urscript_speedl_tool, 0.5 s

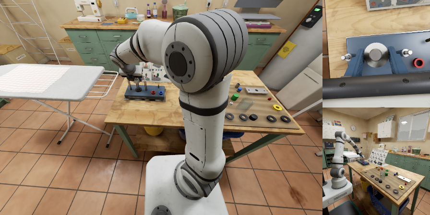R -153 399 550, 4 86 50, 100 -1 -7, 42. Base. Camera 527, 0 77 63, 100 0 0

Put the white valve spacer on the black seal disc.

speedl(in_tool([-0.060, 0.000, 0.103, 0.00, 0.00, 0.00]), a=5)
rq_move(179)
set_base([0.000, 0.000, 0.000])
